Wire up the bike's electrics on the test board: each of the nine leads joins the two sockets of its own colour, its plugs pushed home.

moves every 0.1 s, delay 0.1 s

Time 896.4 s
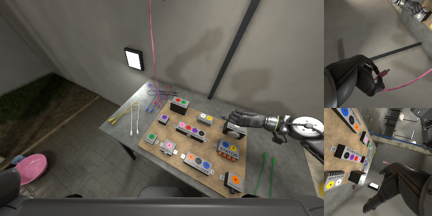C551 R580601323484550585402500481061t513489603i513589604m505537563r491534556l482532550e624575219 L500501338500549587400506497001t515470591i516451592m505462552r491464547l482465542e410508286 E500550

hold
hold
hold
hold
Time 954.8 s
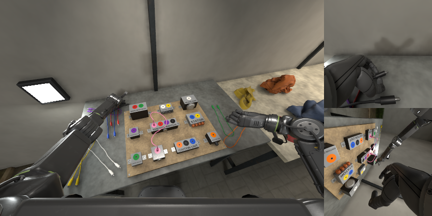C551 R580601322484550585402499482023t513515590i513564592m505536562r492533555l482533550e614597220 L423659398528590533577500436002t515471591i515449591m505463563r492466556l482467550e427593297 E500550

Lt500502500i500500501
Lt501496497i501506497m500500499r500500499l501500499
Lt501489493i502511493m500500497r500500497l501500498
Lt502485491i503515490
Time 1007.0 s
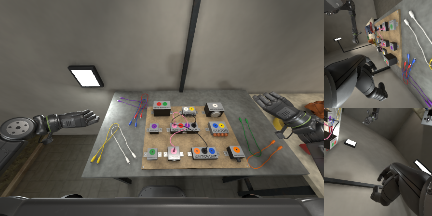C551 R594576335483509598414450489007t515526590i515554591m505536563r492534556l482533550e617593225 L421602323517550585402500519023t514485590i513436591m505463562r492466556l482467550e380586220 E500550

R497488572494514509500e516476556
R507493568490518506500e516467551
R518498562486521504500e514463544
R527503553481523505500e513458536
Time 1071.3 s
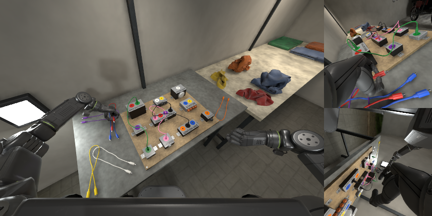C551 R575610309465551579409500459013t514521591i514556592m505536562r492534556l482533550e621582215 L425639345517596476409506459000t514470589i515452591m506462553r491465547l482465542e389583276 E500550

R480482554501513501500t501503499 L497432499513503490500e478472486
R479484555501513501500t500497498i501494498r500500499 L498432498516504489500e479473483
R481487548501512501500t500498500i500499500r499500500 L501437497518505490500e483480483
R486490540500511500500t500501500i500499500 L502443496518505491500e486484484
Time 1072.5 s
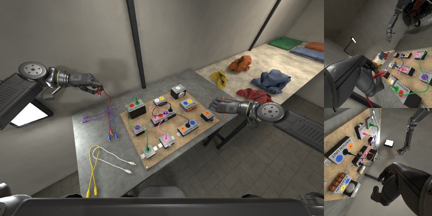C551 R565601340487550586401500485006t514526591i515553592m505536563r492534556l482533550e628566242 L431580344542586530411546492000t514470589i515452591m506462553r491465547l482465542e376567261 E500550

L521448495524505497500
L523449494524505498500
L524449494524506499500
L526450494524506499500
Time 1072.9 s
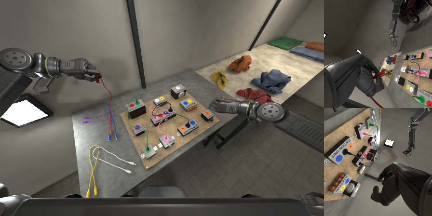C551 R565601340487550586401500485007t514526591i515553592m505536563r492534556l482533550e628566242 L438563344546574549413548510000t514470589i515452591m506462553r491465547l482465542e376566261 E500550

L528450494523506500500e505497514
L530451494523506501500e507496518
L532451494523506501500e510497523
L535452494523507502500e513496528
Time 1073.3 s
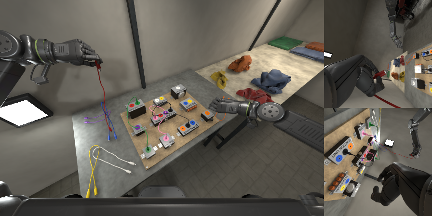C551 R565601340487550586401500485007t514526591i515553592m505536563r492534556l482533550e628566242 L447546343549560563414542528000t515470589i515452591m506462553r491465547l482465542e378564267 E500550

L538451494523507503500e516494532
L541451494523508504500e520490537
L545451494522508505500e524485540
L548452494521508505500e528482542
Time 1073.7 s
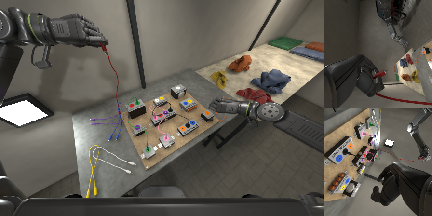C551 R565601340487550586401500485007t514526591i515553592m505536563r492534556l482533550e628566242 L460529341553544572415530544000t515470589i515452591m506462553r491465547l482465542e384561278 E500550

L550453494519508505500e530477540
L552455493517508505500
L552458493513507506500
L549464494506505506500
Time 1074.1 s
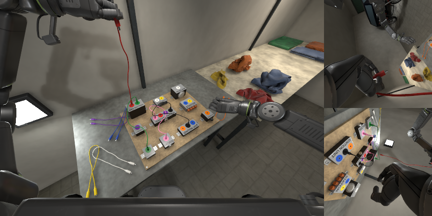C551 R565601340487550586401500485007t514526591i515553592m505536563r492534556l482533550e628566242 L476514340558532575419514557000t515470589i515452591m506462553r491465547l482465542e395553291 E500550

L545469495501502505500
L539475496498500504500
L532481496498500503500
L523486497
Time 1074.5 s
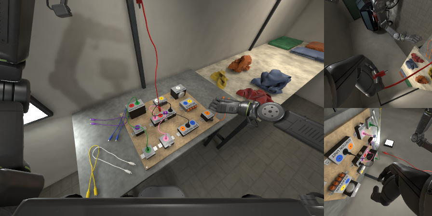C551 R565601340487550586401500486007t514526591i515553592m505536563r492534556l482533550e628566242 L491504339558534574420507559000t515470589i515452591m506462553r491465547l482465542e406542299 E500550

L515491497
L508495498
hold
L499499499500499500500
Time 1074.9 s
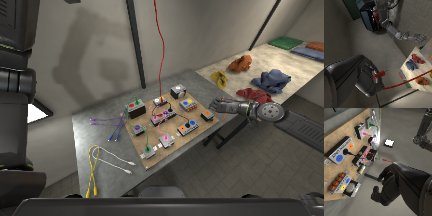C551 R565601340487550586401500485007t514526591i515553592m505536563r492534556l482533550e628566242 L497501338557536574420507559000t515470589i515452591m506462553r491465547l482465542e409540301 E500550

L498499498
hold
L499499498
hold
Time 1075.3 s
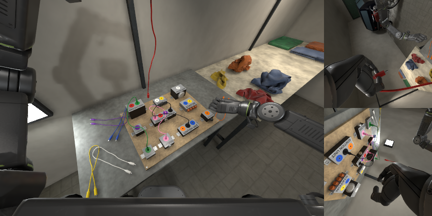C551 R565601340487550586401500485007t514526591i515553592m505536563r492534556l482533550e628566242 L497501338557536574419507559000t515470589i515452591m506462553r491465547l482465542e409539300 E500550

hold
hold
R500500498
hold
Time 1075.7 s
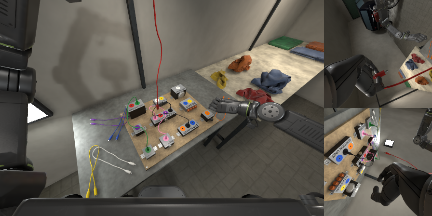C551 R565601340487550586401500485007t514526591i515553592m505536563r492534556l482533550e628566242 L497501339557536574419507559000t515470589i515452591m506462553r491465547l482465542e409539301 E500550

hold
R500499498
hold
hold
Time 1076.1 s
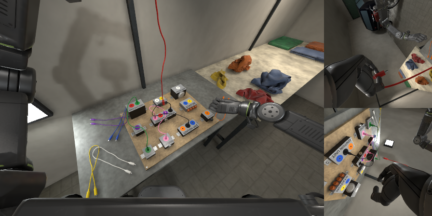C551 R565602339487550586401500485007t514526591i515553592m505536563r492534556l482533550e628566242 L497501338557536574419507559000t515470589i515452591m506462553r491465547l482465542e409539301 E500550

hold
hold
hold
hold
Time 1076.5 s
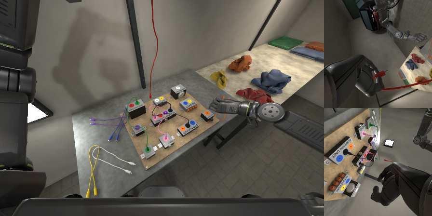C551 R565602339487550586401500485007t514526591i515553592m505536563r492534556l482533550e628566242 L497501339557536574419507559000t515470589i515452591m506462553r491465547l482465542e409539301 E500550

hold
hold
hold
hold
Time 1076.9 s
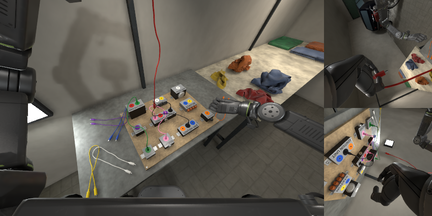C551 R565602339487550586401500485007t514526591i515553592m505536563r492534556l482533550e628566242 L497501339557536574419507559000t515470589i515452591m506462553r491465547l482465542e409539301 E500550

hold
hold
hold
hold
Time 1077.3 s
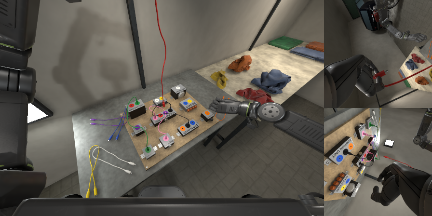C551 R565602339487550586401500485007t514526591i515553592m505536563r492534556l482533550e628566242 L497501339557536574419507559000t515470589i515452591m506462553r491465547l482465542e409539301 E500550

hold
hold
hold
hold
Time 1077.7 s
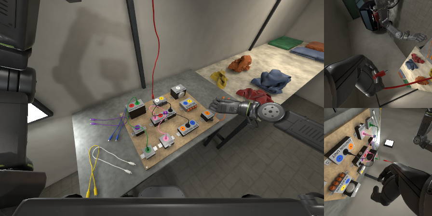C551 R565602339487550586401500485007t514526591i515553592m505536563r492534556l482533550e628566242 L497501339557536574419507559000t515470589i515452591m506462553r491465547l482465542e409539301 E500550

Lt501485492r500499500
hold
hold
hold
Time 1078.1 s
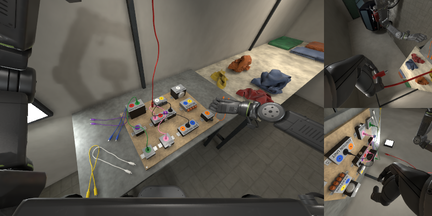C551 R565602339487550586401500485007t514526591i515553592m505536563r492534556l482533550e628566242 L497501339557536574419507559000t514470589i515452591m506462553r491464547l482465542e409539301 E500550

hold
hold
hold
hold
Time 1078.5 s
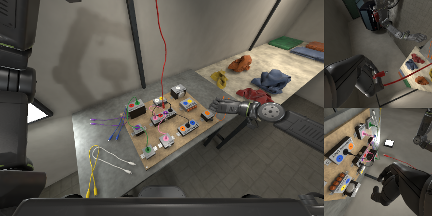C551 R565602339487550586401500485007t514526591i515553592m505536563r492534556l482533550e628566242 L497501339557536574419507559000t513470589i515452591m506462553r491464547l482465542e409539301 E500550

hold
hold
hold
hold
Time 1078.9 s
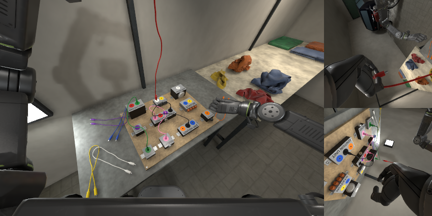C551 R565602339487550586401500485007t514526591i515553592m505536563r492534556l482533550e628566242 L497501339557536574419507559000t513470589i515452591m506462553r491464547l482465542e409539301 E500550

hold
hold
hold
hold
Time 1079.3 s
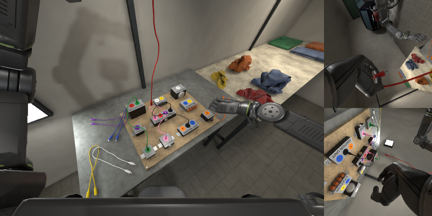C551 R565602339487550586401500485007t514526591i515553592m505536563r492534556l482533550e628566242 L497501339557536574419507559000t513470589i515452591m506462553r491464547l482465542e409539301 E500550

hold
hold
hold
hold
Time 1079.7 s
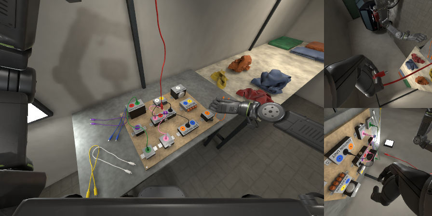C551 R565602339487550586401500485007t514526591i515553592m505536563r492534556l482533550e628566242 L497501339557536574419507559000t513470589i515452591m506462553r491464547l482465542e409539301 E500550

hold
hold
hold
hold
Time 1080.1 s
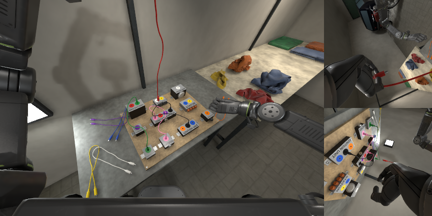C551 R565602339487550586401500485007t514526591i515553592m505536563r492534556l482533550e628566242 L497501339557536574419507559000t513470589i515452591m506462553r491464547l482465542e409539301 E500550

hold
hold
hold
hold
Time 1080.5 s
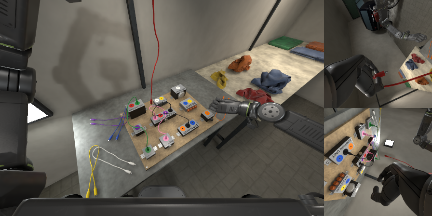C551 R565602339487550586401500485007t514526591i515553592m505536563r492534556l482533550e628566242 L497501339557536574419507559000t513470589i515452591m506462553r491464547l482465542e409539301 E500550

hold
hold
hold
hold
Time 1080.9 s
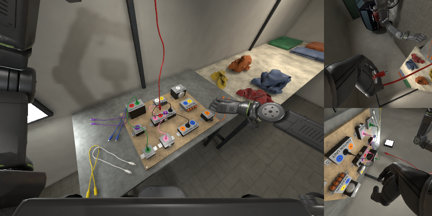C551 R565602339487550586401500485007t514526591i515553592m505536563r492534556l482533550e628566242 L497501339557536574419507559000t513470589i515452591m506462553r491464547l482465542e409539301 E500550

hold
hold
hold
hold
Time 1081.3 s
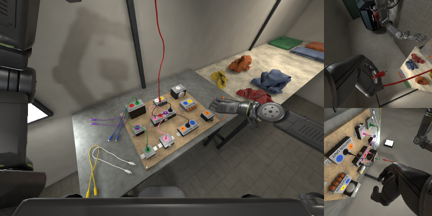C551 R565602339487550586401500485007t514526591i515553592m505536563r492534556l482533550e628566242 L497501339557536574419507559000t513470589i515452591m506462553r491464547l482465542e409539301 E500550

hold
hold
hold
hold
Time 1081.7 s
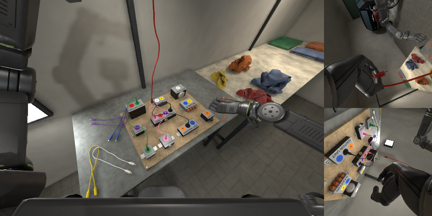C551 R565602339487550586401500485007t514526591i515553592m505536563r492534556l482533550e628566242 L497501339557536574419507559000t513470589i515452591m506462553r491464547l482465542e409539301 E500550

hold
Lt503486492
hold
hold
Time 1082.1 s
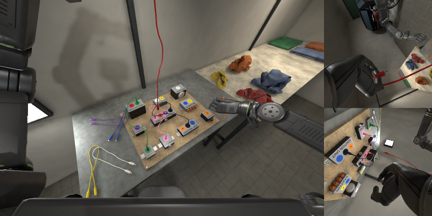C551 R565602339487550586401500485007t514526591i515553592m505536563r492534556l482533550e628566242 L497501339557536574419507559000t514470589i515452591m506462553r491464547l482465542e409539301 E500550

hold
hold
hold
hold
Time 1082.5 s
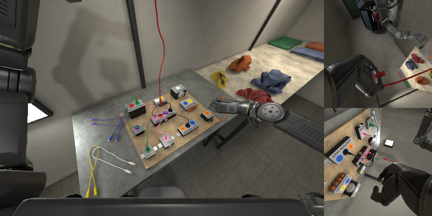C551 R565602339487550586401500485007t514526591i515553592m505536563r492534556l482533550e628566242 L497501339557536574419507559000t514470589i515452591m506462553r491464547l482465542e409539301 E500550

hold
hold
hold
hold
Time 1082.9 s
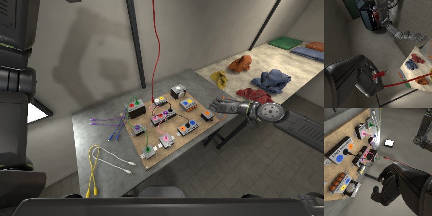C551 R565602339487550586401500485007t514526591i515553592m505536563r492534556l482533550e628566242 L497501339557536574419507559000t514470589i515452591m506462553r491464547l482465542e409539301 E500550

hold
hold
hold
hold
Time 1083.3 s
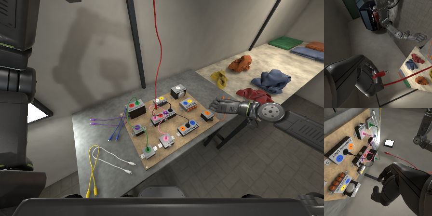C551 R565602339487550586401500485007t514526591i515553592m505536563r492534556l482533550e628566242 L497501339557536574419507559000t514470589i515452591m506462553r491464547l482465542e409539301 E500550

hold
hold
hold
hold
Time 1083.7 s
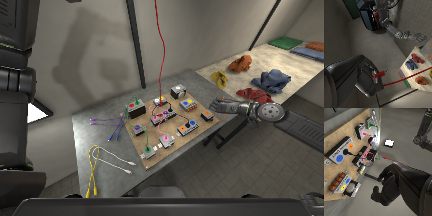C551 R565602339487550586401500485007t514526591i515553592m505536563r492534556l482533550e628566242 L497501339557536574419507559000t514470589i515452591m506462553r491464547l482465542e409539301 E500550

hold
hold
hold
hold
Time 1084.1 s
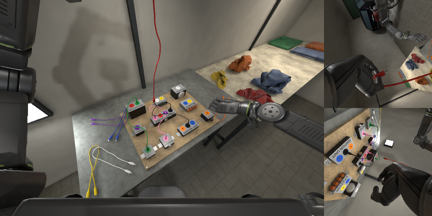C551 R565602339487550586401500485007t514526591i515553592m505536563r492534556l482533550e628566242 L497501339557536574419507559000t514470589i515452591m506462553r491464547l482465542e409539301 E500550

hold
hold
hold
hold
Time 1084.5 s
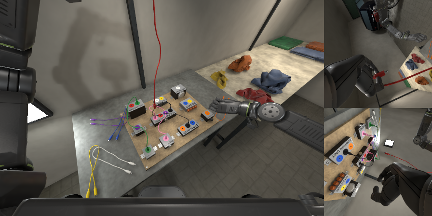C551 R565602339487550586401500485007t514526591i515553592m505536563r492534556l482533550e628566242 L497501339557536574419507559000t514470589i515452591m506462553r491464547l482465542e409539301 E500550

hold
hold
hold
hold
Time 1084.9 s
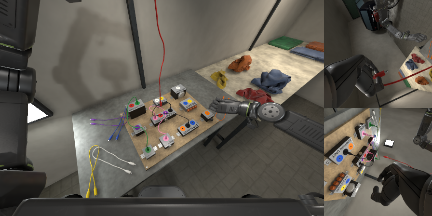C551 R565602339487550586401500485007t514526591i515553592m505536563r492534556l482533550e628566242 L497501339557536574419507559000t514470589i515452591m506462553r491464547l482465542e409539301 E500550

hold
hold
hold
hold
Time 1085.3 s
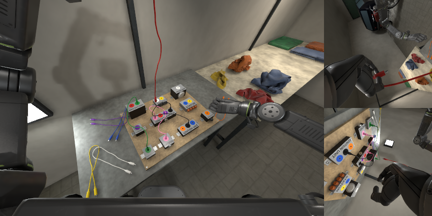C551 R565602339487550586401500485007t514526591i515553592m505536563r492534556l482533550e628566242 L497501339557536574419507559000t514470589i515452591m506462553r491464547l482465542e409539301 E500550

hold
hold
hold
hold
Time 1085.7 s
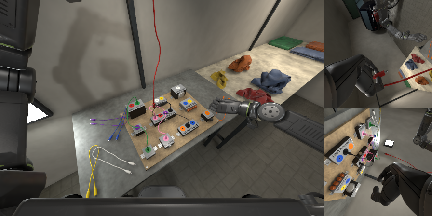C551 R565602339487550586401500485007t514526591i515553592m505536563r492534556l482533550e628566242 L497501339557536574419507559000t514470589i515452591m506462553r491464547l482465542e409539301 E500550

hold
hold
hold
hold
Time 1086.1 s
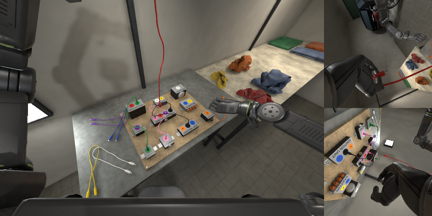C551 R565602339487550586401500485007t514526591i515553592m505536563r492534556l482533550e628566242 L497501339557536574419507559000t514470589i515452591m506462553r491464547l482465542e409539301 E500550

hold
hold
hold
hold
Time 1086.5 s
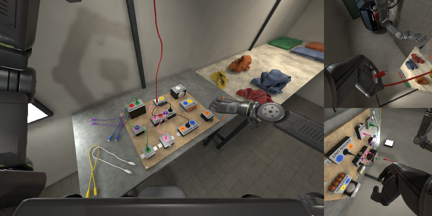C551 R565602339487550586401500485007t514526591i515553592m505536563r492534556l482533550e628566242 L497501339557536574419507559000t514470589i515452591m506462553r491464547l482465542e409539301 E500550

hold
hold
hold
hold
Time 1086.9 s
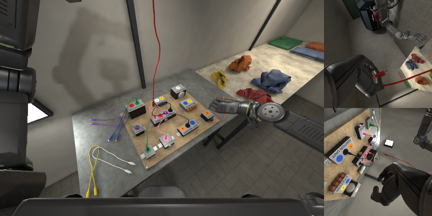C551 R565602339487550586401500485007t514526591i515553592m505536563r492534556l482533550e628566242 L497501339557536574419507559000t514470589i515452591m506462553r491464547l482465542e409539301 E500550

hold
hold
hold
hold
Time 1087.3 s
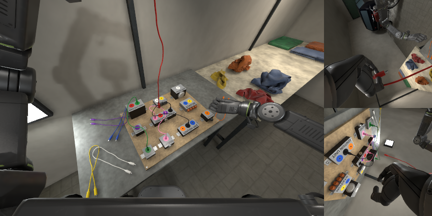C551 R565602339487550586401500485007t514526591i515553592m505536563r492534556l482533550e628566242 L497501339557536574419507559000t514470589i515452591m506462553r491464547l482465542e409539301 E500550

hold
hold
hold
hold
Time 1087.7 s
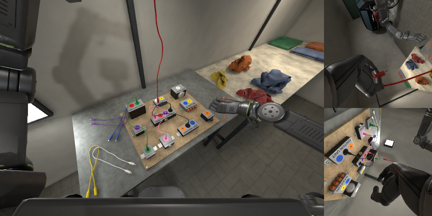C551 R565602339487550586401500485007t514526591i515553592m505536563r492534556l482533550e628566242 L497501339557536574419507559000t514470589i515452591m506462553r491464547l482465542e409539301 E500550

hold
hold
hold
hold
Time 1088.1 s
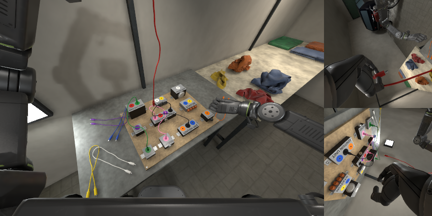C551 R565602339487550586401500485007t514526591i515553592m505536563r492534556l482533550e628566242 L497501339557536574419507559000t514470589i515452591m506462553r491464547l482465542e409539301 E500550

hold
hold
hold
Lt503486493
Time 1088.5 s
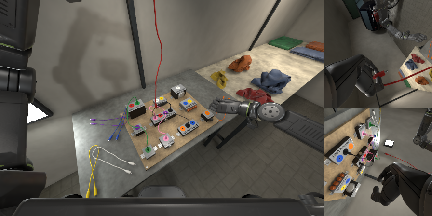C551 R565602339487550586401500485007t514526591i515553592m505536563r492534556l482533550e628566242 L497501339557536574419507559000t514470589i515452591m506462553r491464547l482465542e409539301 E500550

hold
hold
hold
hold
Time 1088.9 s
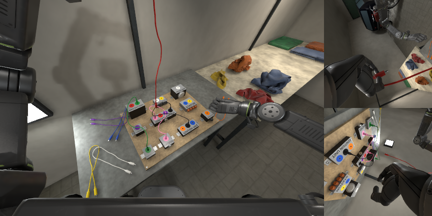C551 R565602339487550586401500485007t514526591i515553592m505536563r492534556l482533550e628566242 L497501339557536574419507559000t515470590i515452591m506462553r491464547l482465542e409539301 E500550

hold
hold
hold
hold
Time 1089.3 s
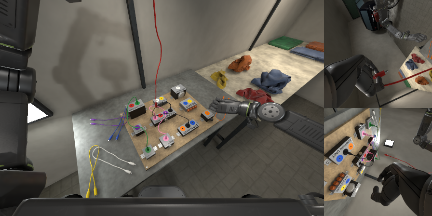C551 R565602339487550586401500485007t514526591i515553592m505536563r492534556l482533550e628566242 L497501339557536574419507559000t515470590i515452591m506462553r491464547l482465542e409539301 E500550

hold
hold
hold
hold
